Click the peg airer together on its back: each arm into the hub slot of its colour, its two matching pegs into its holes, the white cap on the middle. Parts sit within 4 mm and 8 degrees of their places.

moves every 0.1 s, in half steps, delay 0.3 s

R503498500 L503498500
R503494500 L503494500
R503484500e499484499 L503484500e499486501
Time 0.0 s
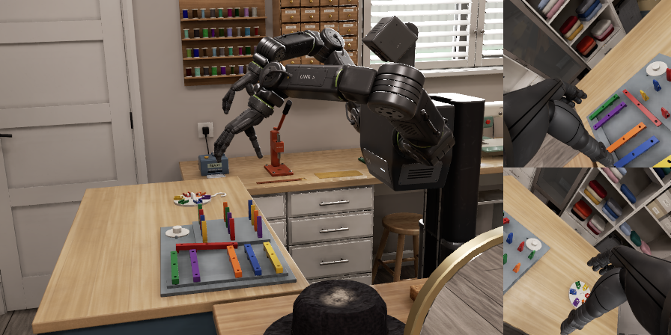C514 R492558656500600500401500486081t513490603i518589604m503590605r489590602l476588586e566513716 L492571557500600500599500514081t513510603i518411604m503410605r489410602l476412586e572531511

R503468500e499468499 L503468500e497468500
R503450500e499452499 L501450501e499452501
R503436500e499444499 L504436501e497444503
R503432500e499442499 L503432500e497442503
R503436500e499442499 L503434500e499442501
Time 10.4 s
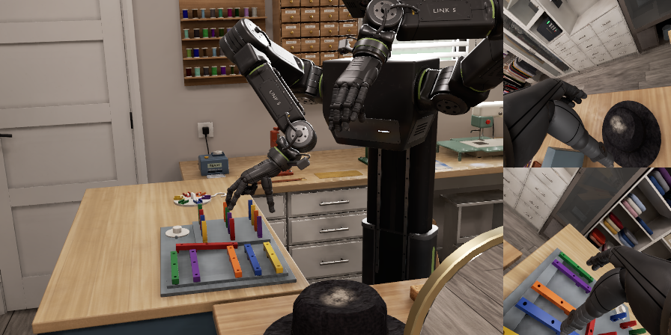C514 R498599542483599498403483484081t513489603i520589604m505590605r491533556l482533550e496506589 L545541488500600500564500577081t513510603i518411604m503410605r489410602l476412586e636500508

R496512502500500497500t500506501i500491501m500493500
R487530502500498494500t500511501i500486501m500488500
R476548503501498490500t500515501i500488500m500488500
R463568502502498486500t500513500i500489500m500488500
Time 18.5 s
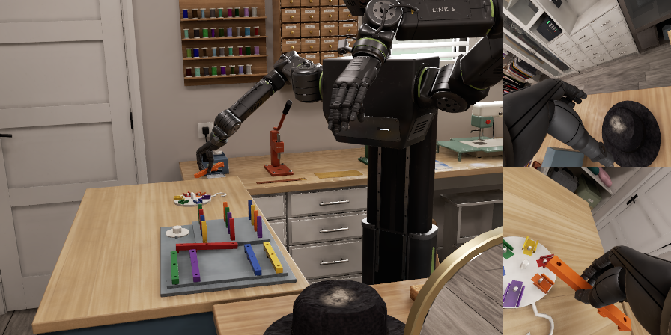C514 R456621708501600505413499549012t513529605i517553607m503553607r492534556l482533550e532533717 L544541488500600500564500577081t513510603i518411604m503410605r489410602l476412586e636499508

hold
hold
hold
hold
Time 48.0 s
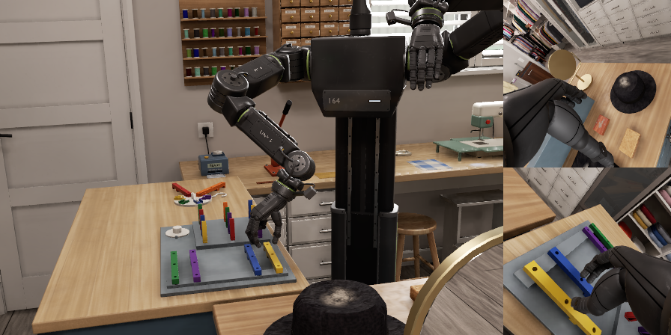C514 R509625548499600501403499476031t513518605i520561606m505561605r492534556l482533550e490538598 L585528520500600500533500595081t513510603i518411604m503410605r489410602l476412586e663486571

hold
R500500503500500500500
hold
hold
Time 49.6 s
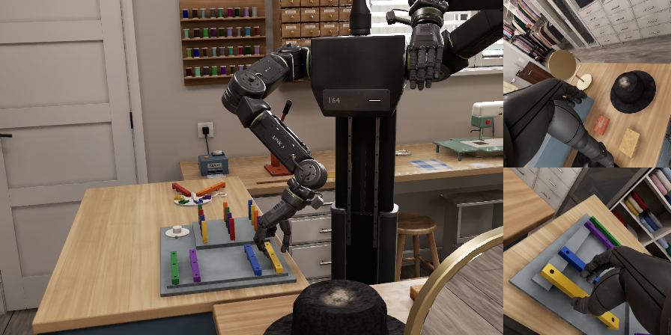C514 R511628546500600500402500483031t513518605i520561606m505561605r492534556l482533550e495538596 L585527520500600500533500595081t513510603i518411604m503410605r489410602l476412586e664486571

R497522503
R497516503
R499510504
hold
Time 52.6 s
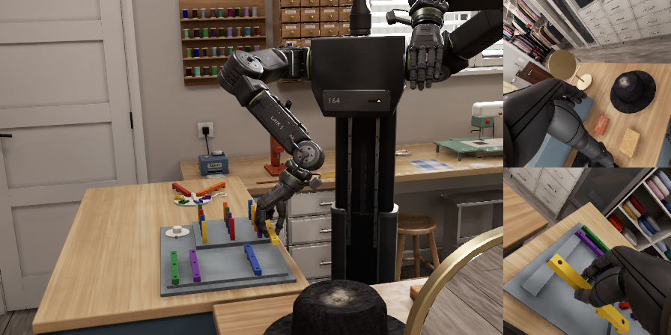C514 R509614549500600499402499480011t513529605i518554607m503553607r492534556l482533550e492522596 L585527520500600500533500595081t513510603i518411604m503410605r489410602l476412586e664486571

R404494658504458501500e368498647
R407498658503456500500e359536696
R407500658503456500500e363566751
R407500658501456501500e395592803
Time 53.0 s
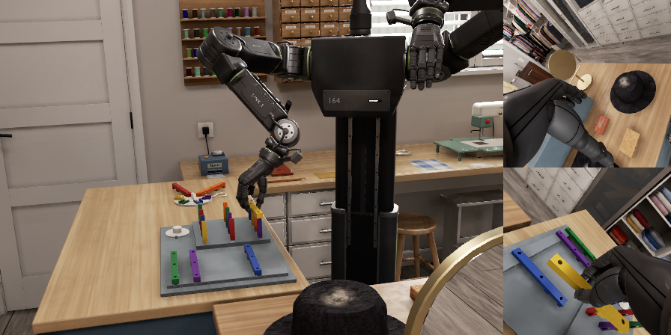C514 R495605570499600500408499460011t513529605i518554607m503553607r492534556l482533550e471509615 L585527520500600500533500595081t513510603i518411604m503410605r489410602l476412586e664486571

R407500658501456501500e451604848
R405500660500456503500e521610868
R405500657500456503500
R402500660499458504500
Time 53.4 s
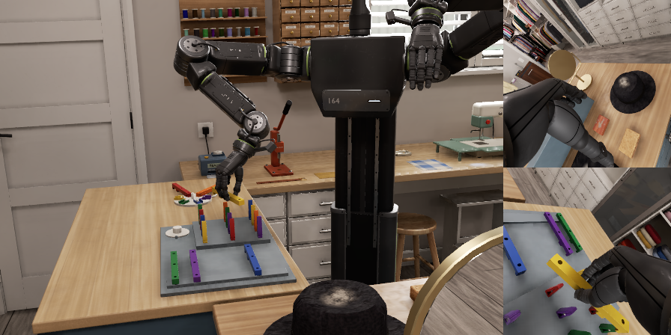C514 R482605592499600501419500441011t513529605i518554607m503553607r492534556l482533550e455517645 L585527520500600500533500595081t513510603i518411604m503410605r489410602l476412586e664486571

R402498660500458506500
R401498658500458506500
R402496657500456506500
R405494648499458504500
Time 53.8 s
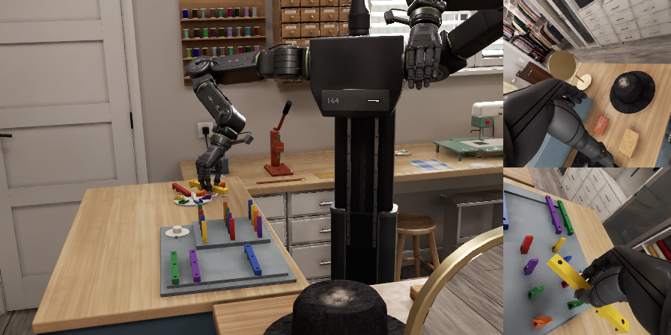C514 R468606616500600501436500423011t513529605i518554607m503553607r492534556l482533550e463532701 L584527521500600500533500595081t513510603i518411604m503410605r489410602l476412586e663486571

R410494637499462504500
R411502632497462506500
R410516637499460504500
R410536645500458503500
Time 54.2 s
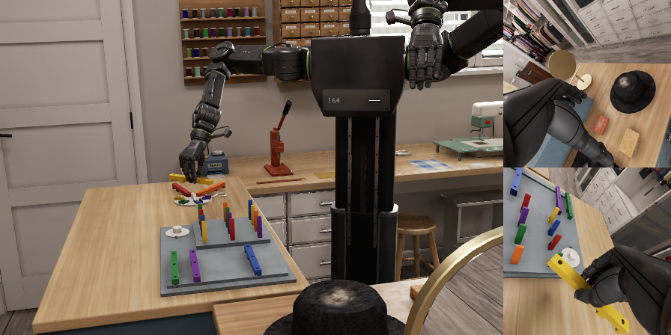C514 R451606644498600501458500409011t513529605i518554607m503553607r492534556l482533550e478511718 L585527521500600500533500595081t513510603i518411604m503410605r489410602l476412586e663486571

R410558651500456500500
R416576648500458500500
R425588637500464500500
R439590610501470501500
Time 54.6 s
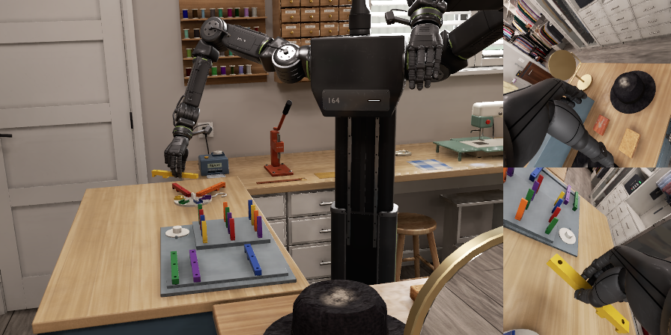C514 R438608663495600499476498403011t513529605i518554607m503553607r492534556l482533550e471499707 L585527520500600500533500595081t513510603i518411604m503410605r489410602l476412586e663486571

R459584573503478503500
R475566540
R491544516
R499526507500498503500
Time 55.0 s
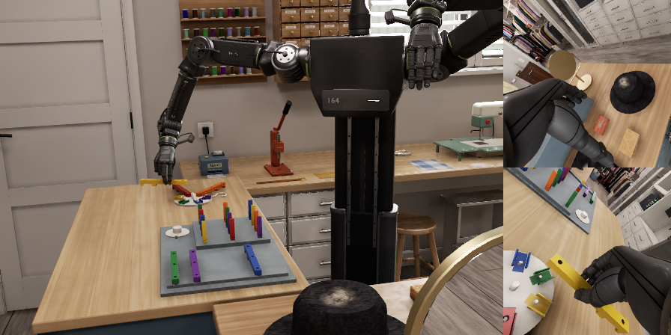C514 R425621685497600497496497400011t513529605i518554607m503553607r492534556l482533550e461515698 L584527521500600500533500595081t513510603i518411604m503410605r489410602l476412586e663486571

hold
hold
hold
hold
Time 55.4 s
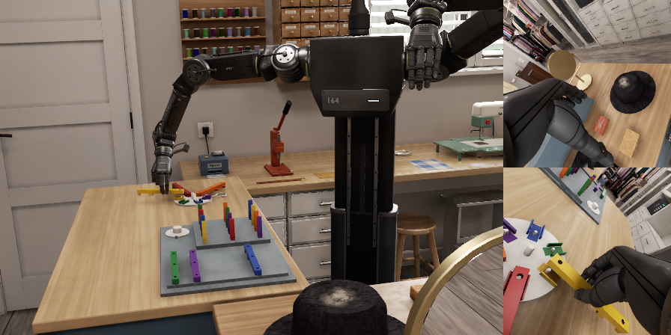C514 R422630690496600498502498400011t513529605i518554607m503553607r492534556l482533550e458528691 L584527520500600500533500595081t513510603i518411604m503410605r489410602l476412586e663486571

hold
hold
hold
R506498500
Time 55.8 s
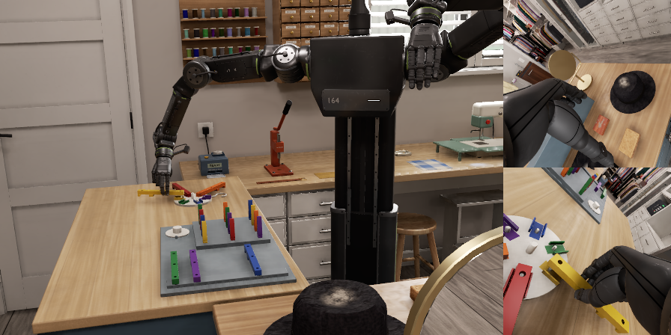C514 R422631690495600498503498400011t513529605i518554607m503553607r492534556l482533550e458529690 L584527521500600500533500595081t513510603i518411604m503410605r489410602l476412586e663486571

hold
R506498500
hold
hold
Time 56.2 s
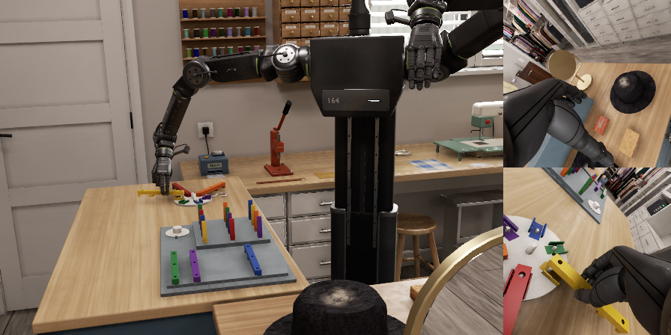C514 R422631690495600498502498400011t513529605i518554607m503553607r492534556l482533550e458529691 L584527521500600500533500595081t513510603i518411604m503410605r489410602l476412586e663486571

hold
R503502503498498496500
R502508504495496493500
R502514504495496493500
R503518503497496495500
R503518500
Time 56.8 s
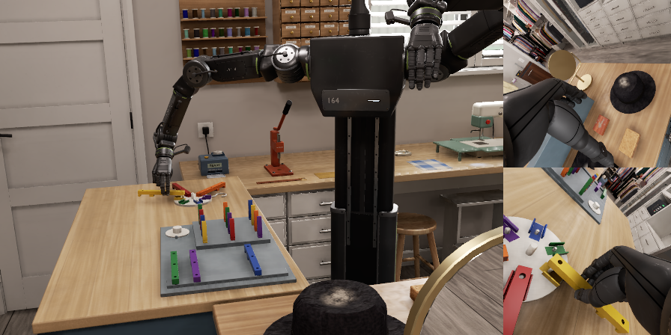C514 R422631690495600497503498400011t513529605i518554607m503553607r492534556l482533550e458529691 L584527521500600500533500595081t513510603i518411604m503410605r489410602l476412586e663486571

R503516503
R503512503
R503506503
hold
